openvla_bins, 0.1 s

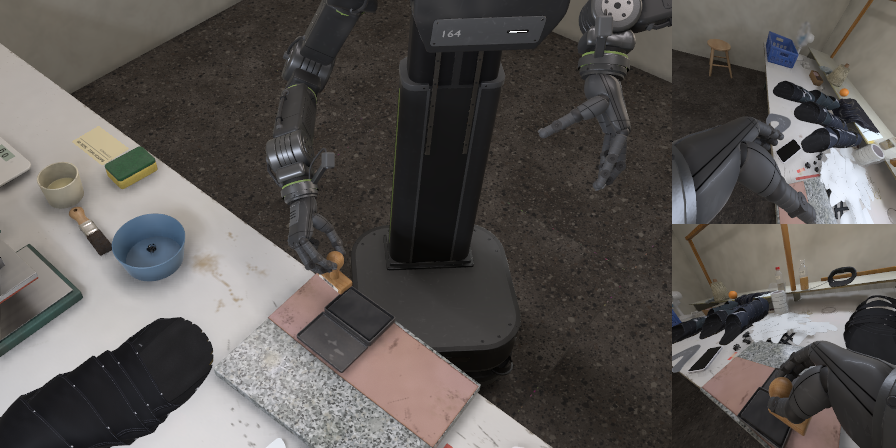R -2 59 1244, 69 69 21, -51 67 -54, 22, tips 12 22 104, 19 56 105, 5 58 105, -8 36 47, -18 35 42. L 317 -90 963, -68 73 6, -72 -69 10, 81, tips 13 10 103, 18 -89 104, 3 -90 105, -11 -90 102, -24 -88 86. Camera 1108, -1 -67 -74

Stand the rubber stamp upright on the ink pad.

136 135 125 129 127 127 22 128 128 128 128 129 129 128 128 128 128 128 128 128 128 128 128 128 128 128 128 128 255 128 128 128 128 128 128 128 128 128 128 128 128 128 128 128
